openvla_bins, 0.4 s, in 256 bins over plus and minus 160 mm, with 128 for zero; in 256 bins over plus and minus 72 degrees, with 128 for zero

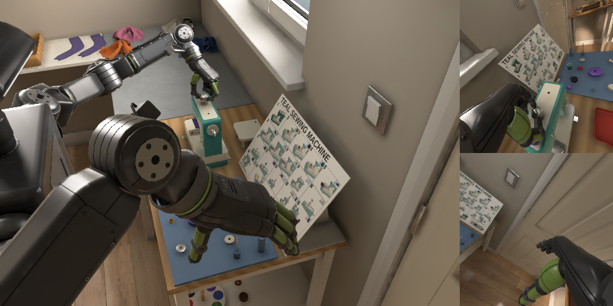R 12 119 509, 1 77 64, 96 -20 22, 96, tips 15 -12 123, 21 106 124, 4 106 125, -13 107 122, -28 104 102. L -88 -179 1320, -9 88 47, -89 -28 36, 12, tips 17 -28 107, 17 -65 108, 7 -45 63, -10 -43 56, -22 -42 51. Base. Camera 930, -1 -77 -64

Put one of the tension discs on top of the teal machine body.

128 128 128 128 128 128 255 128 128 128 128 128 128 128 128 128 128 128 128 128 128 128 128 133 133 128 128 128 0 128 128 128 128 128 128 128 128 128 128 128 128 128 128 128 128 128 128
